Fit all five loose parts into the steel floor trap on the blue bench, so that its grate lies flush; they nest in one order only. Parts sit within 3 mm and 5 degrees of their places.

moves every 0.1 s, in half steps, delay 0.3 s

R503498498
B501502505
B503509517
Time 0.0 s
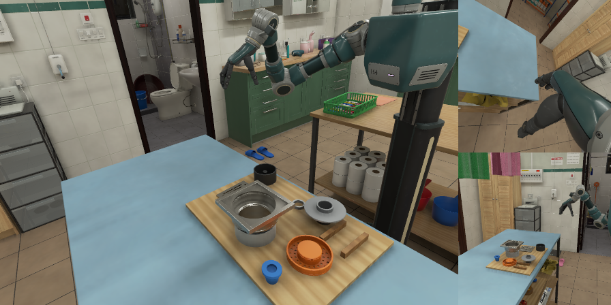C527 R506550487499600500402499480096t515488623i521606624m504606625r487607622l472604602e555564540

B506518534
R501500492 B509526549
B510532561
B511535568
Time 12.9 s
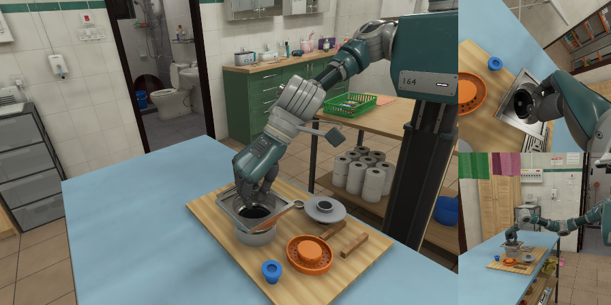C527 R506583358490598514417500444005t515533625i516562625m507545569r490541562l478540555e542565443

R504488499t500492500i499508500r500500502e494490499
R510476500t500487500i499513500r500500502e492484496
R531474504t500487500i500513500m500499501l501499501
R553478508
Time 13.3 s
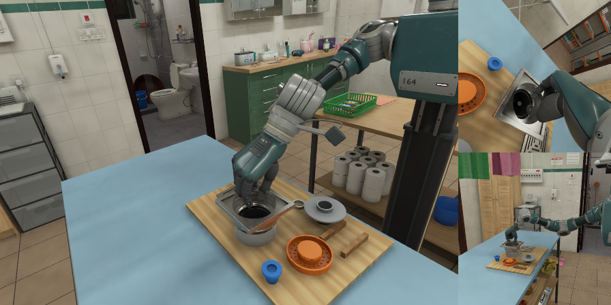C527 R506582358490598514417500444008t515531625i515563625m506545572r490541564l478540558e542564443

R578490511r500500501
R597500512502500499500m500499501
R605512514
R602520513
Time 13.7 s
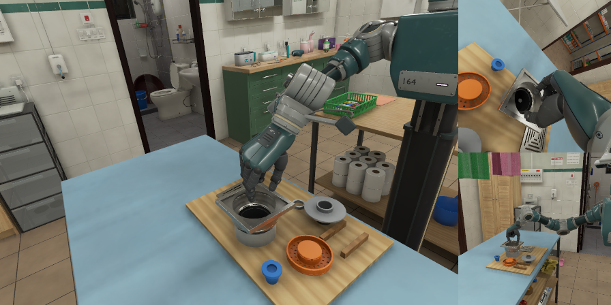C527 R514578359490598514417499444027t515518625i515576625m506544573r490541565l479539559e542565443

R592530513
R578534511
R553534508e515522506
R530532503
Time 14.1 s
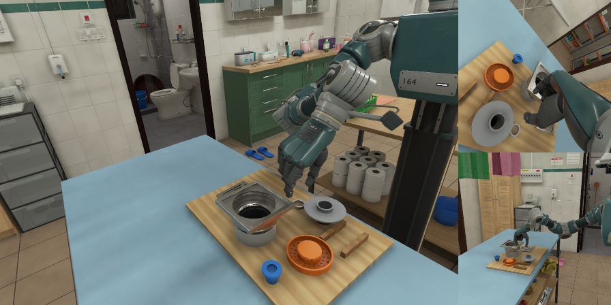C527 R535581362490598514417500444028t515517625i515577625m506543574r490541566l479539559e547572442

R511520502
hold
hold
hold
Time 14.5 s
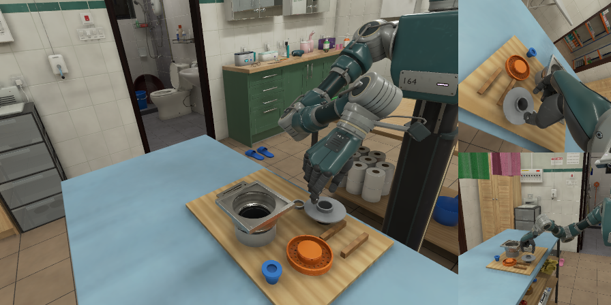C527 R545588364490598515417500444028t515517625i515577625m506543574r490541566l479539559e550576443

R504502499
R506506498
R506510498
R506510498
R506510498
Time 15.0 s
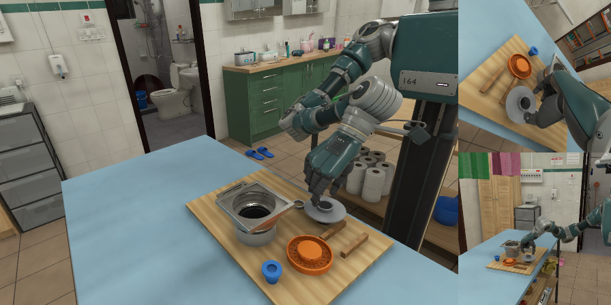C527 R545589364490598515417500444028t515517625i515577625m506543574r490541566l479539559e550576444

R503510498
R503510498
R503510500
R503510500
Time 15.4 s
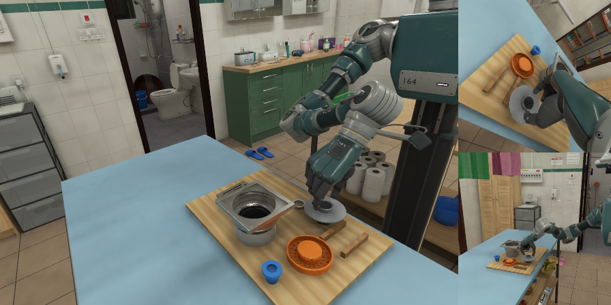C527 R545591363490598515417500444028t515517625i515577625m506543574r490541566l479539559e551577444

R503510500
R503508500
R503500500
Rt501500500
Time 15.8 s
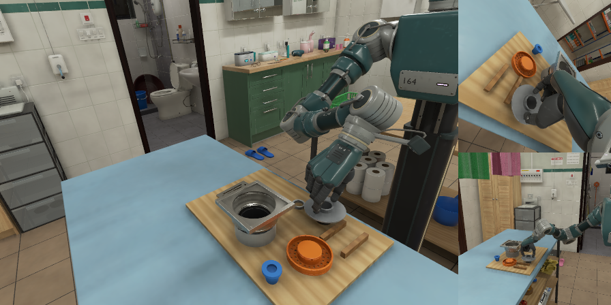C527 R545593363490598514417500444028t514517625i515577625m506543574r490541566l479539559e551578445

hold
hold
hold
hold
Rt500503500i500498500
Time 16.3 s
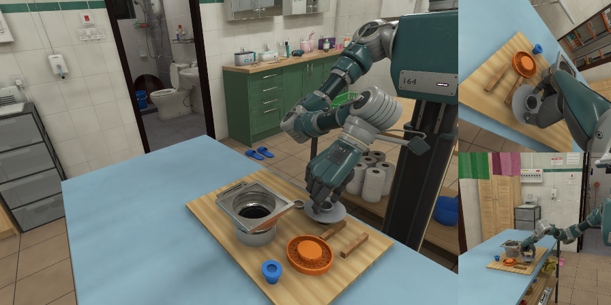C527 R545593363490598515417500444028t515517625i515577625m506543574r490541566l479539559e551578445

Rt500506500i500495500
hold
Rt500505500i500495500
Rt500505500i500495500
Rt500500499i500495500
Rt500499500i500494500
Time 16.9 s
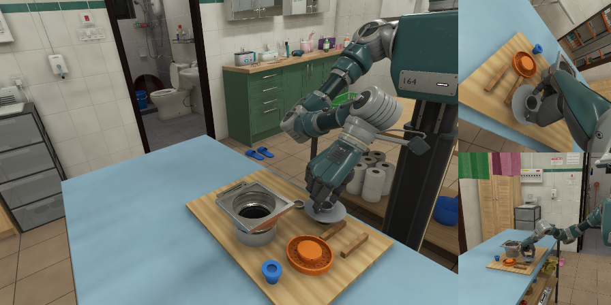C527 R545593363490598515417500444022t515522625i515573625m506543574r490541566l479539559e551578445

Rt500503499i500497499
Rt501509499i501494499m500500499r500500498l500500499
Rt501513498i501493498m500500497r500500497l500500497
R503498500l501500497
R502488499i501492498m500500497r500500497
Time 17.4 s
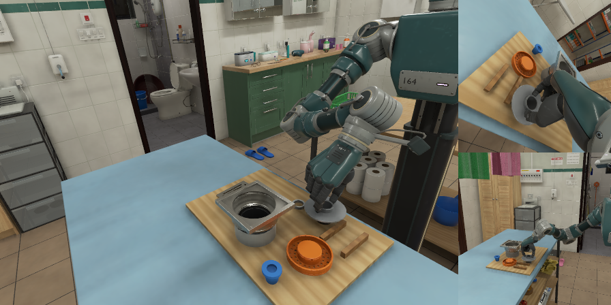C527 R545593363490598515417500444020t515522624i515570625m506543574r490541566l479539559e551578445

R502472499t500509498m500500497r500500497l501501498
R493452498i501491498m500500497l500500498
R482434496m500500497r500500497l500500498
R458426491m500500497l500500498
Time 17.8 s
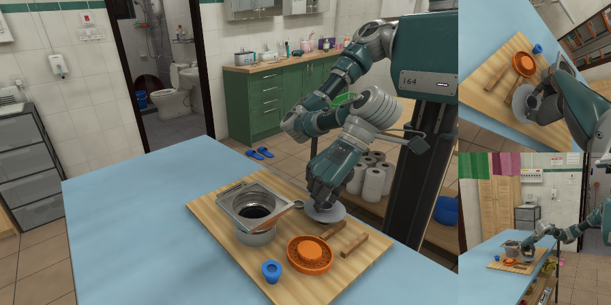C527 R545592364490598515417500444017t515525624i515571625m506543570r490540562l479539556e551577444

R434428489500498500500m500500497r500501497l500501498
R416436488
R408446487m500501497r500501498l500501498
R405460484e473452498
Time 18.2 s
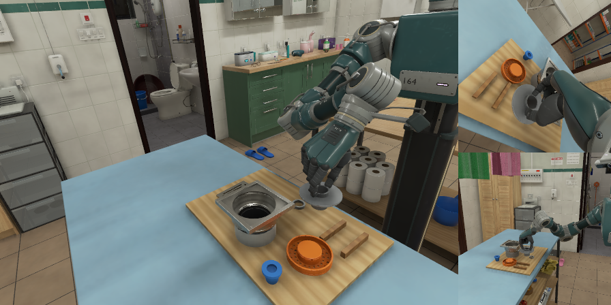C527 R538578362490598515417500444017t515525624i515570625m506543566r490540559l479540554e546569440

R406472485r499501498
R416490488
R433510490
R462534493
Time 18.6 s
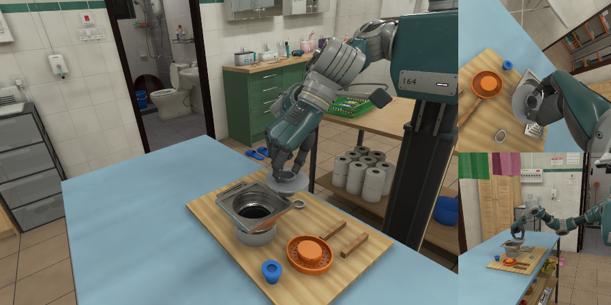C527 R518568359491598515418501443018t515525624i515570625m506544563r491541557l479541552e541559439

R488552497
R500556500
R503546500
R504526499
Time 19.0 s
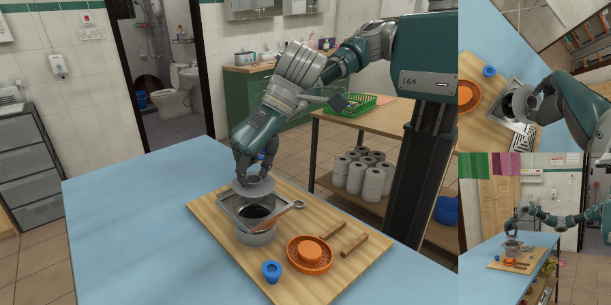C527 R505572358491598515418501443018t515525624i515570625m506544563r490542556l478541551e540560440

R504508499
hold
hold
hold
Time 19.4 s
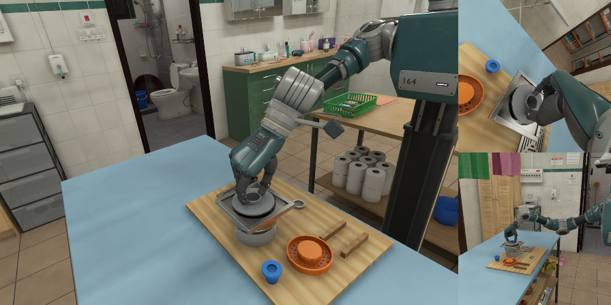C527 R505580358490598515418500443018t515525624i515570625m506544563r490542556l478541551e542563441

R503502500
R504508502
R504510502
R503508500
R503508500
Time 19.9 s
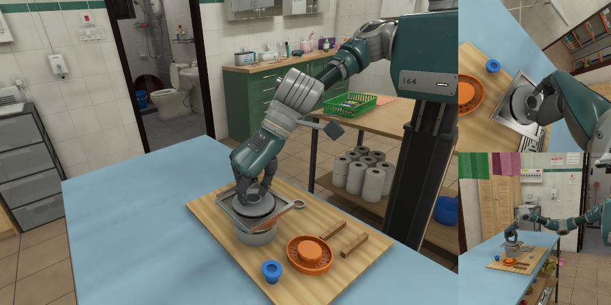C527 R505581358490598514418500443018t515525624i515570625m506544563r490542556l478541551e542564442

R503510500
R503510500
R502510499
R503510498
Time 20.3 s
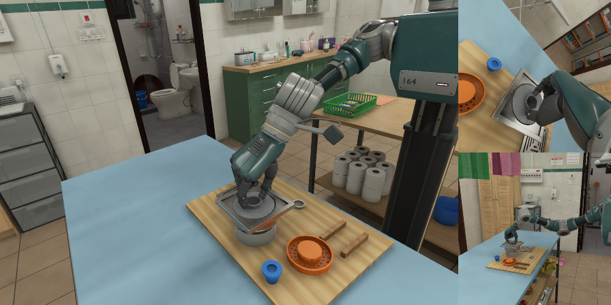C527 R505583358490598514418500443018t515525624i515570625m506544563r490542556l478541551e542565442

R504508499
R503508500
R503508500
R503510500
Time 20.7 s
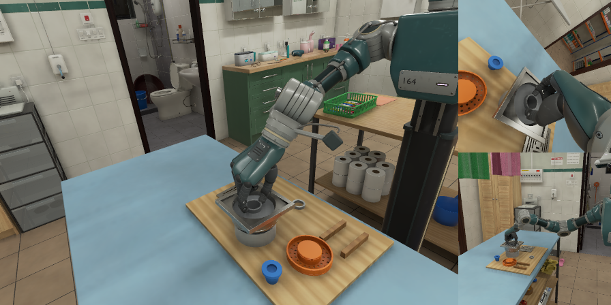C527 R505585358490598514418500443018t515525624i515570625m506544563r490542556l478541551e543566443

R503510500
R503510500
R504508499
R504506499
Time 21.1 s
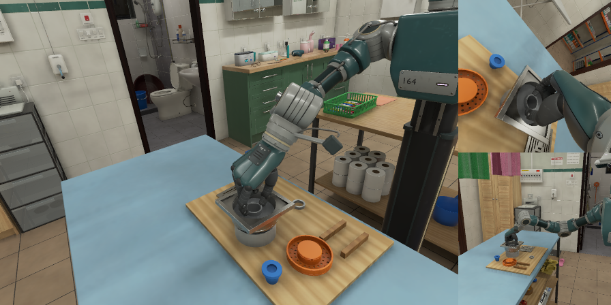C527 R505587358490598514418500443018t515525624i515570625m506544563r490542556l478541551e543567443

R503498500
hold
hold
hold
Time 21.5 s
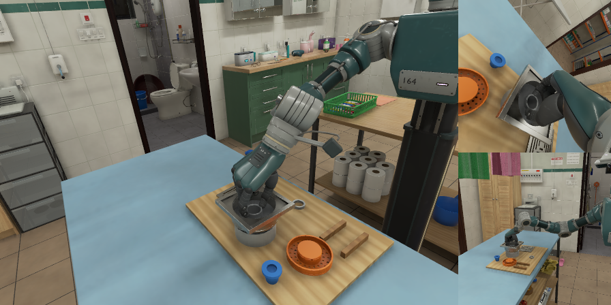C527 R505588358490598514418500443018t515525624i515570625m506544563r490542556l478541551e543567443

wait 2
Rt501505499i501495499r500501500
Rt500501500i500499500r500500499
Rt500499500i500501500r500499500
Rt500498500i500501500r500499500
Rt500498500i500502500
Rt500498500i500503500r500501500
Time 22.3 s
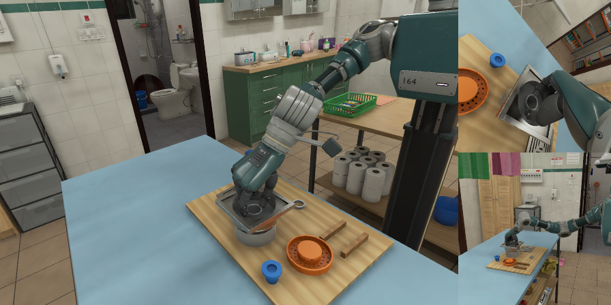C527 R505588358490598514418500443020t515523625i515572625m506544563r490541556l478541551e543567443

Rt500494500i500506500m500499503r500499502l500499502
R503500498t500495500m500500506r500499506l500499503
Ri500502500m500500506
Rm500500506l501499505
R503494500m500500505r500500502
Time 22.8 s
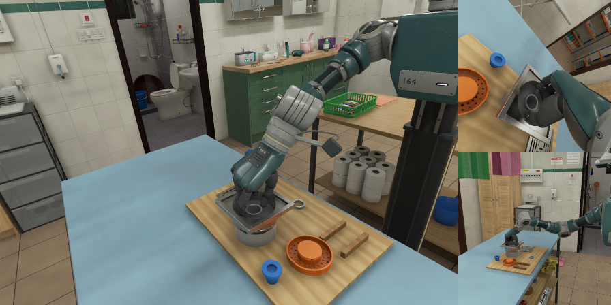C527 R505588358490598514418500443027t515518624i515577625m506544566r490540559l478540553e543567443

R503482500m500500504r500500502l501499504
R503470500r500500502l500500502
R503458498r500500502
R504456489m500500501r500500502l500500501
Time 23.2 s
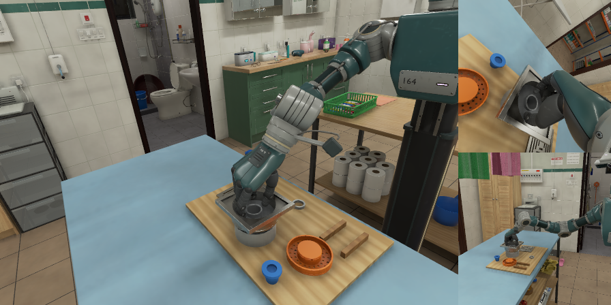C527 R505587358490598514418500443028t515517624i515577625m506544573r490540563l479539558e543567443

R506464471
R510482450
R513496428
R515510416498502501500
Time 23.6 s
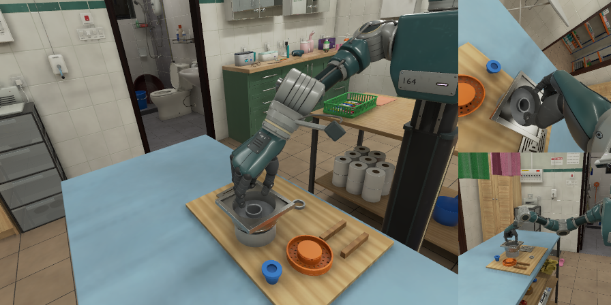C527 R506579355490599514418500443028t515517624i515577625m506544574r490540566l479539559e542562439

R517524412
R516536418
R514544432e528476447
R510546453e512474466
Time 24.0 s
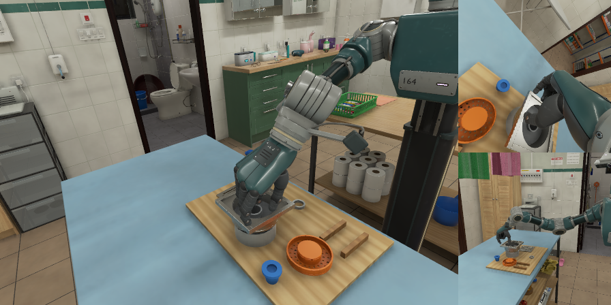C527 R508581338491599514417500444028t515517624i515577625m506544574r490540566l479539559e548558424

R505542476e504484485
R502530493e498492497
R500514500
hold
